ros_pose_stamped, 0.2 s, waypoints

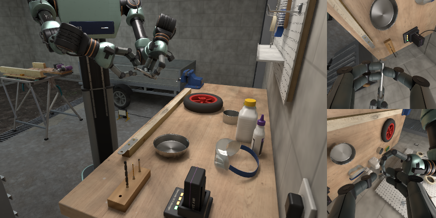R 644 84 1231, -9 87 -48, -50 37 78, 19, tips 0 -19 145, 12 18 146, -12 18 146. L 637 152 1186, 40 -43 -81, 91 28 30, 0, tips 0 11 129, 12 -7 130, -12 -7 130. Camera 1409 -112 1390, -86 35 -38, 38 93 0
right_pose: {position: {x: 0.6437, y: 0.0839, z: 1.2307}, orientation: {x: -0.248, y: 0.823, z: 0.503, w: 0.096}}
right_gripper: {position: 0.0194}
right_thumb: {thumb_x: 0.0000, thumb_y: -0.0189, thumb_z: 0.1451}
right_index: {index_x: 0.0115, index_y: 0.0177, index_z: 0.1465}
right_middle: {middle_x: -0.0115, middle_y: 0.0176, middle_z: 0.1462}
left_pose: {position: {x: 0.6372, y: 0.1521, z: 1.1860}, orientation: {x: 0.600, y: 0.739, z: -0.044, w: 0.303}}
left_gripper: {position: 0.0001}
left_thumb: {thumb_x: 0.0000, thumb_y: 0.0107, thumb_z: 0.1289}
left_index: {index_x: 0.0115, index_y: -0.0065, index_z: 0.1299}
left_middle: {middle_x: -0.0115, middle_y: -0.0066, middle_z: 0.1300}

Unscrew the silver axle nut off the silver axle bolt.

right_pose: {position: {x: 0.6437, y: 0.0843, z: 1.2314}, orientation: {x: -0.037, y: 0.857, z: 0.514, w: -0.031}}
right_thumb: {thumb_x: 0.0000, thumb_y: -0.0186, thumb_z: 0.1452}
right_index: {index_x: 0.0115, index_y: 0.0180, index_z: 0.1465}
right_middle: {middle_x: -0.0115, middle_y: 0.0183, middle_z: 0.1461}
left_pose: {position: {x: 0.6372, y: 0.1522, z: 1.1860}, orientation: {x: 0.600, y: 0.739, z: -0.044, w: 0.303}}
left_gripper: {position: 0.0003}
left_thumb: {thumb_x: 0.0000, thumb_y: -0.0033, thumb_z: 0.1190}
left_index: {index_x: 0.0115, index_y: 0.0057, index_z: 0.1211}
left_middle: {middle_x: -0.0115, middle_y: 0.0059, middle_z: 0.1214}
